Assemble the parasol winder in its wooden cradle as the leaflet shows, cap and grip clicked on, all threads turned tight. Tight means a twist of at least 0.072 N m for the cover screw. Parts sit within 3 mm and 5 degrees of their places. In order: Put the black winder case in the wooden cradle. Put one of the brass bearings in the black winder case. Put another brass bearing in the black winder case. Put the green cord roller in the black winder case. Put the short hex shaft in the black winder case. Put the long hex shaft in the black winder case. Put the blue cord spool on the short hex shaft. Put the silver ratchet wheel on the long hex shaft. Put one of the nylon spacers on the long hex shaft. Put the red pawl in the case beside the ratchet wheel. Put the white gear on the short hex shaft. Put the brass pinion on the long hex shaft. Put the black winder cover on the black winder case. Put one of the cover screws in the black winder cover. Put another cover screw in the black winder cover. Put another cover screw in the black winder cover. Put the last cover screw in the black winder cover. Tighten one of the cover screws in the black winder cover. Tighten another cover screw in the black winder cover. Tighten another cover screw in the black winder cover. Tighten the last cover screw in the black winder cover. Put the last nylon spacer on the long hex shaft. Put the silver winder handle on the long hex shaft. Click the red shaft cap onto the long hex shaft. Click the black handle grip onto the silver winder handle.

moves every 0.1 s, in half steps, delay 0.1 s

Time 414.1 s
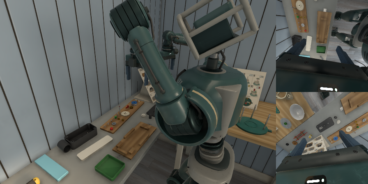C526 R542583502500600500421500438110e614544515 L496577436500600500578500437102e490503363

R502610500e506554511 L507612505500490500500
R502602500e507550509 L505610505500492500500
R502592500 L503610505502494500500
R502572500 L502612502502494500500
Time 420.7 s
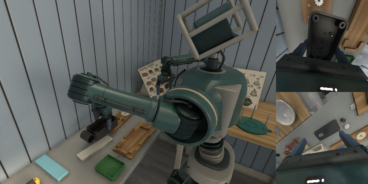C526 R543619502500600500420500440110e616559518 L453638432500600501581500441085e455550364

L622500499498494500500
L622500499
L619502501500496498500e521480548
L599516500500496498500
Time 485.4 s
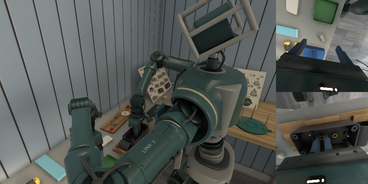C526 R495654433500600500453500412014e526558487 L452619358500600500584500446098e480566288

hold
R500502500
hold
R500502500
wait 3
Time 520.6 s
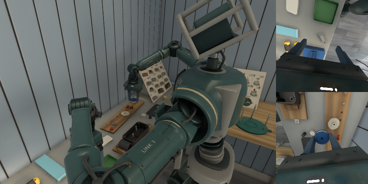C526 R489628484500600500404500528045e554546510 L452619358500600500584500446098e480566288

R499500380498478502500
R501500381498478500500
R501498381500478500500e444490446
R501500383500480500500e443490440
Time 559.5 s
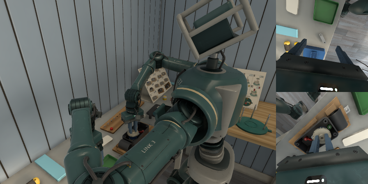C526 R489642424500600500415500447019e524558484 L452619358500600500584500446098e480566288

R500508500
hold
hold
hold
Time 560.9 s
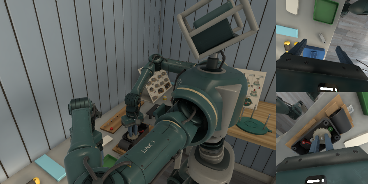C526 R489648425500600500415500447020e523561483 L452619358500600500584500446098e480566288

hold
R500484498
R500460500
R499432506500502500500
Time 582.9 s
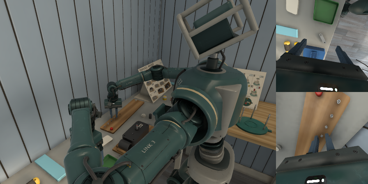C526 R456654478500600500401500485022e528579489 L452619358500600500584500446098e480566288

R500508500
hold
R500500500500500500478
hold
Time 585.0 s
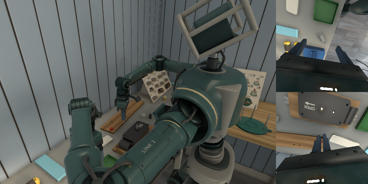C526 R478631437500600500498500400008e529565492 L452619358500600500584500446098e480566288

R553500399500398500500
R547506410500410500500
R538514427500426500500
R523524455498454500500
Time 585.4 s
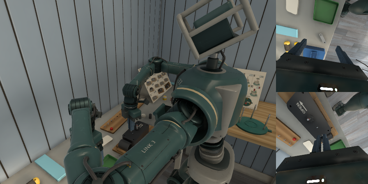C526 R488632417500600501564501423008e523565483 L452619358500600500584500446098e480566288

R511530482498480500500
R503520496
hold
hold
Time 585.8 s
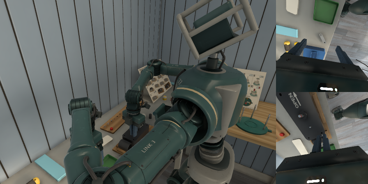C526 R491637412500600500575500434008e521568480 L452619358500600500584500446098e480566288

R500502502
R500506502
R500514502e497500495
R500520500
R500520500
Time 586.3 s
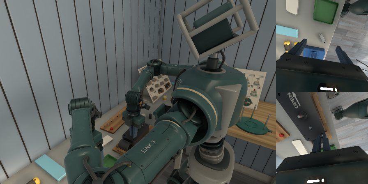C526 R490639413500600500575500433008e521568479 L452619358500600500584500446098e480566288

R500516500
R500510500
hold
hold
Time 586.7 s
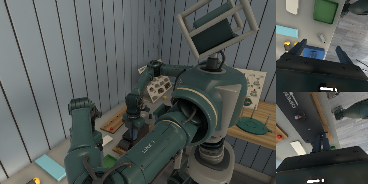C526 R490642413500600500575500433008e521570479 L452619358500600500584500446098e480566288

hold
R500504500
R500508500
hold
hold
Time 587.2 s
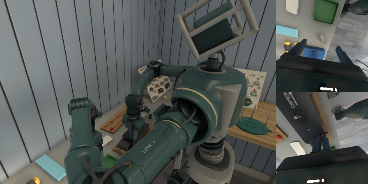C526 R490643413500600500575500433008e521570479 L452619358500600500584500446098e480566288

hold
R500504500
R500508500
R500508500
R500506500500508500500
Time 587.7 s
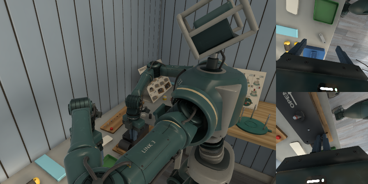C526 R490644413500600500575500433008e521571479 L452619358500600500584500446098e480566288

R500504500500548498500
R500504500500592498500
R500504500500614498500
R500504500500618500500
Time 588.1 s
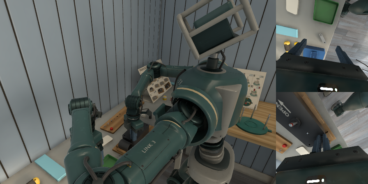C526 R490644413500600500548500412008e521572479 L452619358500600500584500446098e480566288

R500504500500618498500
R500504500500618498500
R500504500500618498500
R500504500500620500500
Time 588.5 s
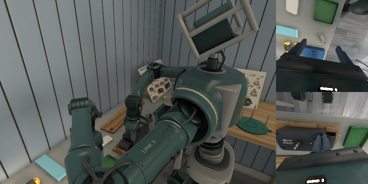C526 R490644413500600500464500407008e521573479 L452619358500600500584500446098e480566288

R500504498500620500500
R500504498500618498500
R500504498500618498500
R500504498500620500500
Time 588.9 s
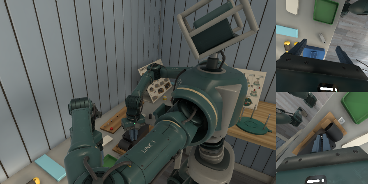C526 R490644413500600500406500467008e521575479 L452619358500600500584500446098e480566288

R500504500500620500500
R500504500500618498500
R500504500500618498500
R500504500500620500500
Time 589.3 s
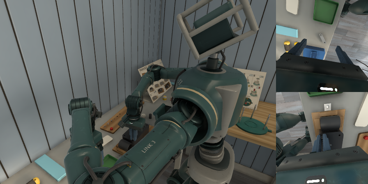C526 R490644413500600500414500551008e522577480 L452619358500600500584500446098e480566288

R500504500500618500500
R500504500500618498500
R500504500500618498500
R500504500500618500500
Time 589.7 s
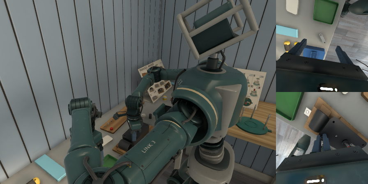C526 R491644413500600500484500599008e522579480 L452619358500600500584500446098e480566288

R500504500500618500500e502508500
R500504500500618498500
R500502500500618498500
R500502500500618498500
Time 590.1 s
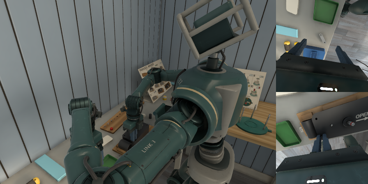C526 R491644413500600500566500576008e523581480 L452619358500600500584500446098e480566288

R500502500500618498500
R500502500500610498500
R500502500500570500500
R500502500500526500500
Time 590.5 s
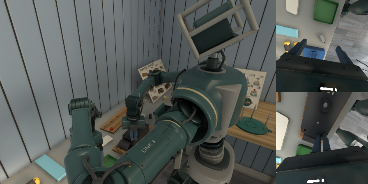C526 R490644413500600500600500500008e523585480 L452619358500600500584500446098e480566288

hold
hold
R500502500500500500510
R500502500500500500507
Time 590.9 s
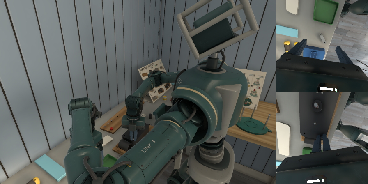C526 R490644413500600500599500489008e523586480 L452619358500600500584500446098e480566288

hold
hold
R500496500
R498474502500496500500
R492452511500488500507
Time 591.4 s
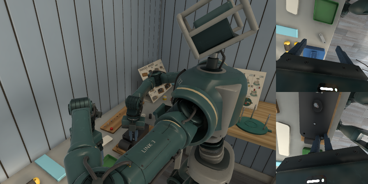C526 R491644413500600500599500488015e523586480 L452619358500600500584500446098e480566288

R477458543500454500500
R457476576500420500500
R447492593500402500500
R447498593500398500500
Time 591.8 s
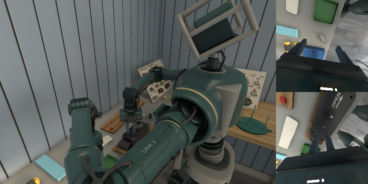C526 R486637421500600500598500521022e525580485 L452619358500600500584500446098e480566288

R447502593500396500500
R447502593500396502500
R449502591500398502500
R449500591500400502500
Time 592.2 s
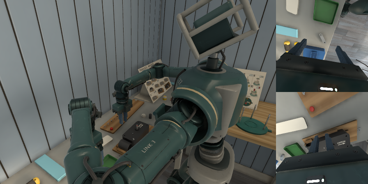C526 R474636441500600500557500582022e529577492 L452619358500600500584500446098e480566288

R449500589500400502500
R449500589502400502500
R452506583502408502500
R458520572500418500500
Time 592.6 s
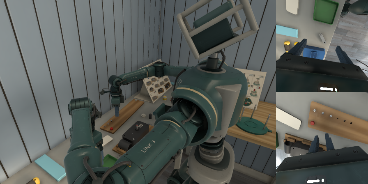C526 R463636461500600500487500599022e531575494 L452619358500600500584500446098e480566288

R469530554500438500500
R483536528500466500500
R495530507502488502500
R500516500
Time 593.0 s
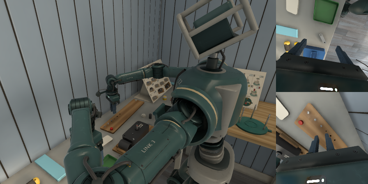C526 R457642473501600499446501584022e529578491 L452619358500600500584500446098e480566288

hold
R500500500500500500500
R500500498
hold
R500502498
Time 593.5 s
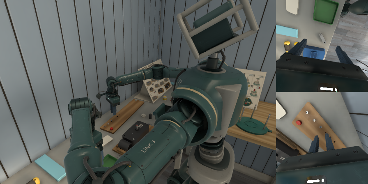C526 R457644473500600500445500583022e529579491 L452619358500600500584500446098e480566288

R491516494
R482532487
R480542485
R484544489
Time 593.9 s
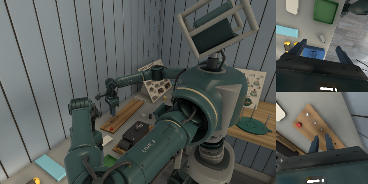C526 R455647471500600500445500583022e527581488 L452619358500600500584500446098e480566288

R489538494
R496532497
R500520500
hold
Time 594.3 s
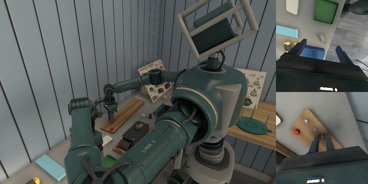C526 R452655470500600500445500583022e525585483 L452619358500600500584500446098e480566288

hold
R500498500500500500478
hold
hold
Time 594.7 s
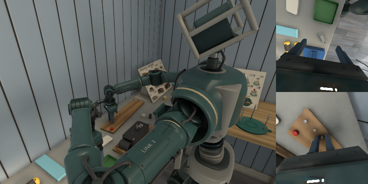C526 R452656470500600500445500583016e525585482 L452619358500600500584500446098e480566288

hold
hold
hold
R500470500
R500436500500496500500
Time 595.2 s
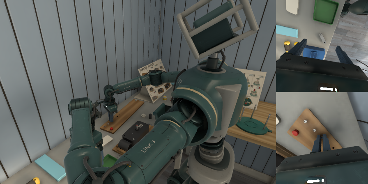C526 R452656470500600500445500583008e525585482 L452619358500600500584500446098e480566288

R509404497500482500500
R520392491500462500500
R535414485500428500500
R550450480498400498500
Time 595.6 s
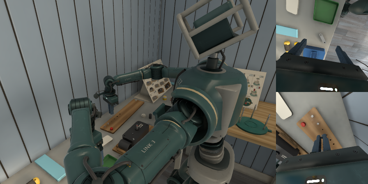C526 R454638469499600500434499575008e527576489 L452619358500600500584500446098e480566288

R558480477498388498500
R558494477500386500500
R559502475500384500500
R557502475500384498500
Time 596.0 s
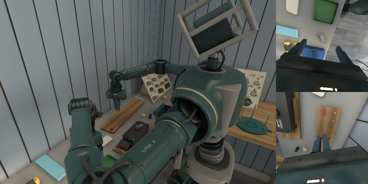C526 R466631464499600500400499505008e533572497 L452619358500600500584500446098e480566288

R556502477498384498500
R556500477498386500500
R558500477500384500500
R558500477500384500500
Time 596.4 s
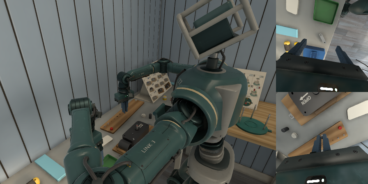C526 R478631459500600500431500428008e539572503 L452619358500600500584500446098e480566288

R556500477500384500500
R554500476500388500500
R552502478500394498500
R548508481500406498500
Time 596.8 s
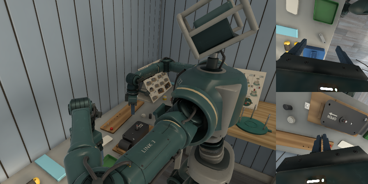C526 R490631454499600500509500400008e543571507 L452619358500600500584500446098e480566288

R530522489500440500500
R513534494498472500500
R502526498
hold
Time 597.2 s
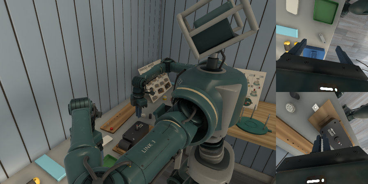C526 R497636451500600500554500416008e545573508 L452619358500600500584500446098e480566288

hold
hold
R500502500
R500504498
R500514498
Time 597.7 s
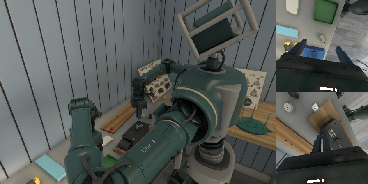C526 R497637451500600500554500416008e545574508 L452619358500600500584500446098e480566288

R500520498
R500520500
R500516500
hold
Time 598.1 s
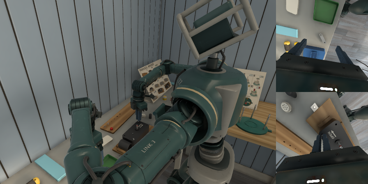C526 R497641451500600500554500416008e545576508 L452619358500600500584500446098e480566288

hold
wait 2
R502504500
R502502500
R500500502
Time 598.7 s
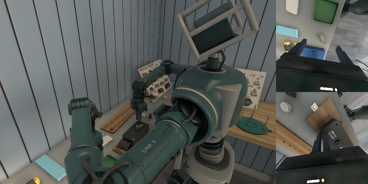C526 R497641451500600500554500416008e545576508 L452619358500600500584500446098e480566288

hold
R498500500
hold
R501500496
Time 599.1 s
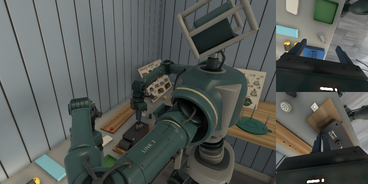C526 R497641451500600500554500416008e545576508 L452619358500600500584500446098e480566288

R504500499
hold
R504502503
R501502504
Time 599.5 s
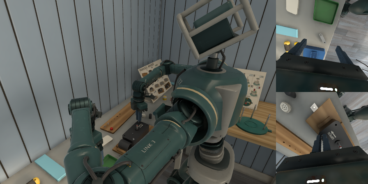C526 R498641451500600500554500416008e545576508 L452619358500600500584500446098e480566288

R497500504
hold
R496500499
R498500498
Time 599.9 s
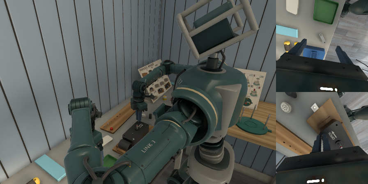C526 R497641451500600500554500416008e546576508 L452619358500600500584500446098e480566288

hold
R502502498
hold
hold
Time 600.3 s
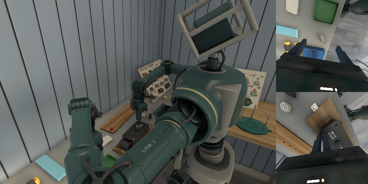C526 R497641451500600500554500416008e545576508 L452619358500600500584500446098e480566288

hold
R500506500
R500512500
R500510498
hold
